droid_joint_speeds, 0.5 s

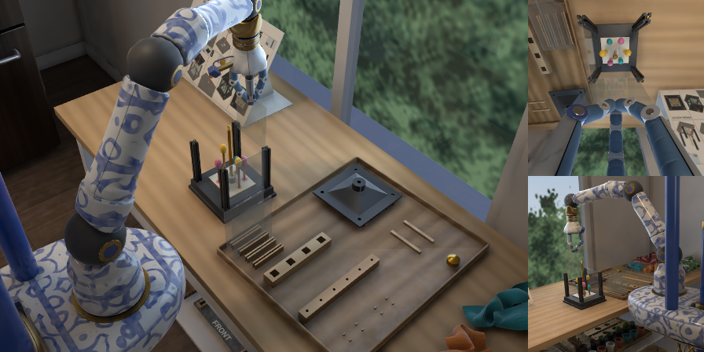R joints -4 28 23 76 -12 75 -30, 548 172 278, 5 0 -100, 53 85 3, 1, tips 0 -9 146, 7 3 146, -8 5 147. Torso joints 578. Base. Camera -152 -791 1135, 45 58 -68, 79 -61 0

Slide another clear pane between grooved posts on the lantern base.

[0.00, -0.02, -0.02, 0.29, -0.05, -0.32, 0.06, 1.00, 0.000, 0.000, 0.000, 0.000, 0.000, 0.000, 0.000, 0.000, 0.000, 0.000, 0.000, 0.000, 0.000]
